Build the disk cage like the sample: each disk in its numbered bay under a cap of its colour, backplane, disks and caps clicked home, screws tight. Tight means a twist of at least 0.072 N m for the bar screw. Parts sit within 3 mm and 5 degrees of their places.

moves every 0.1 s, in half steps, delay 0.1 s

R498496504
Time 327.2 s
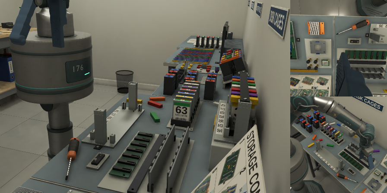C520 R450533416500600500553500585090e425422496

R500500504
R500510504e502516496
R500524504e502530496
R498534504e502542496
R499542502e503546495
R499548502e504548493
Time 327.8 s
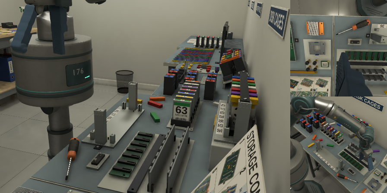C520 R450538416500600501553500585090e425427496

R500544504e503546495
R500540504e502544496
R498536504e501542498
R498536504e502544496
R499536502e502544496
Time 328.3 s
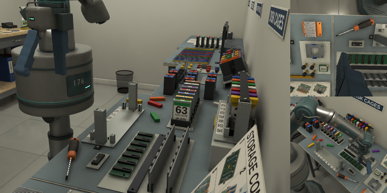C520 R450551416500600501553500585090e426438495

R501538503e502544496
R500538504e502544496
R498538504e502544496
R499534502e501542498
R499534502e502542496
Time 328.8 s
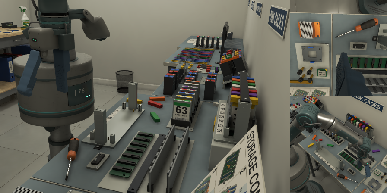C520 R450562416500600501553500585090e426449495

R500534504e502542496
R500536504e502542496
R500534504e501542498
R499526502e500540500
R499514502e500530500
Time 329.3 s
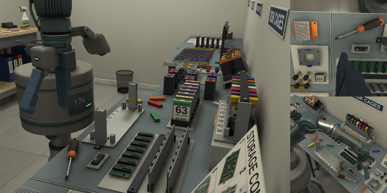C520 R450572416500600501553500585090e426460495

hold
hold
hold
hold
hold
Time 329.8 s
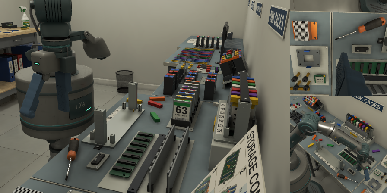C520 R450574416500600500553500585090e425463496

R506500510500498500500
R519506519500496500465
R542522536501494498500
R561540552502490496500
R576556562504486497500
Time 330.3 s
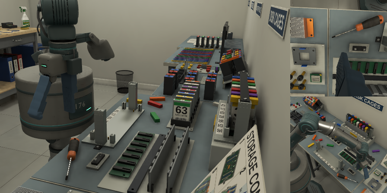C520 R455577419500600501551499586088e428463497

R582564568504486497500
R585568570505486496500
R585566571505486496500
R585568571504486497500
R584568569504486497500
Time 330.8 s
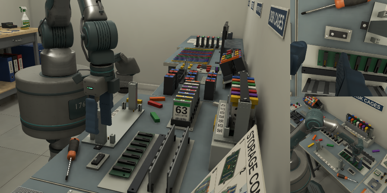C520 R477594437502600505539495592055e440467497

R578566563504488497500
R564560554504490497500
R544546537
R524530519501496498500
R507512508
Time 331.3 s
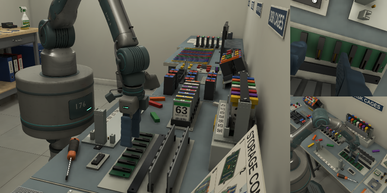C520 R496612451502600508530492595055e454476497

hold
hold
hold
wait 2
R498496504
hold
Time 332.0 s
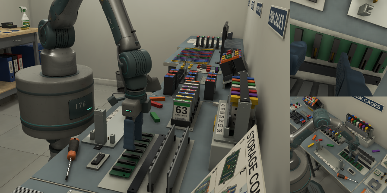C520 R497613452502600508529492595055e455477497

R500496504
hold
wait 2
R496506503
R496518503
R497532501
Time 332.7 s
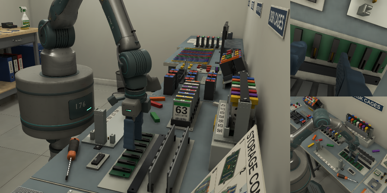C520 R497614452502600508529492595055e455477497

R497540501
R497532501499500497500
R499518502499500497460
R499506502500500500460
R499500502500500500460
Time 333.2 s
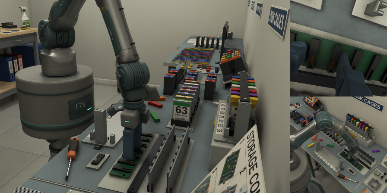C520 R496622452503600508529491595055e457482493

R499498502500500500490
R500496504500500500490
R500486509500500500490
R501474519
R504466547
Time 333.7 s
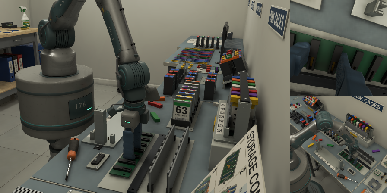C520 R496622453503600508529491595050e457481494

R509464582
R513470613
R515478630
R511482634503500499500
R500482629504500497500
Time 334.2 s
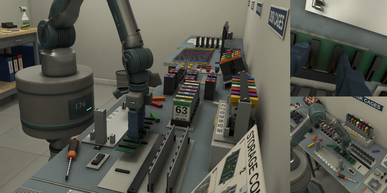C520 R499615475503600507529492595050e459470508

R469482610
R435484586
R410488559502500501500
R404496538
R429504519
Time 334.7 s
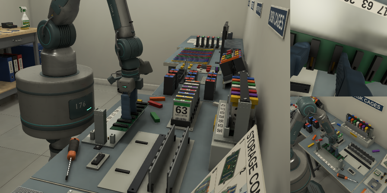C520 R488611502504600508529491595050e453459521

R461508509
R487506504
R495502504499500502500
hold
hold
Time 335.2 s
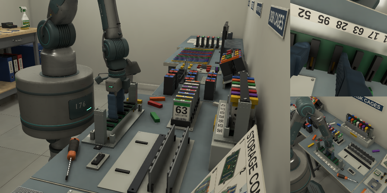C520 R478612505503600508529491595050e451458521

R498500499
R498508499
R498516499
R498522499498500499500
R499526502
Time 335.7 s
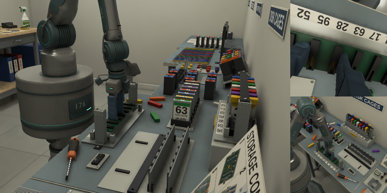C520 R478614505503600508529491595050e452460519

R499526502
R499526502
R497524501
R497522501
R497516501
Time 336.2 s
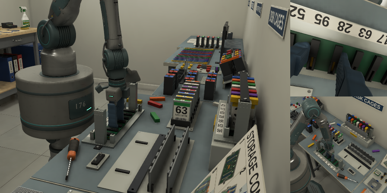C520 R478622505503600508529492595050e457465515

R497516501
R497514501
R497508501
R497502501
R497500501
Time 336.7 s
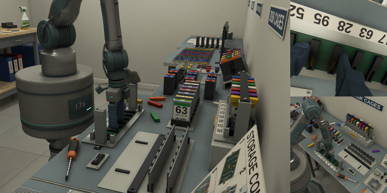C520 R478622505503600507529492595050e458465515

hold
hold
R497498501500500500500
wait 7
R497498501500500500510
R497498501500500500505
hold
R497494501
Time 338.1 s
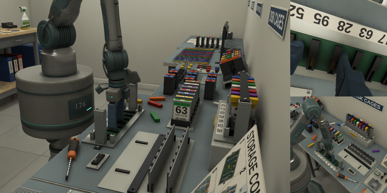C520 R478622505503600507529492595060e458465515

R497488501
R499468497
R503444495500500500463
R515440476
R530454448
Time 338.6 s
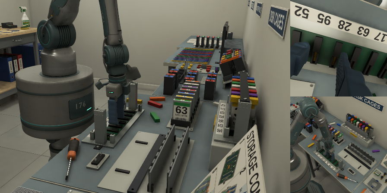C520 R479616504503600507529492595041e453460519

R545470422501490498500
R555480407500474496500
R558484402499450493500
R558486402497426489500
R555486403493412487500
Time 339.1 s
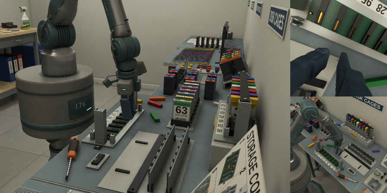C520 R491608483505600509509491599018e451462513

R555486403490408488500
R556486401489408492500
R558486402486408497500
R555488404484414501500
R552492410483420502500
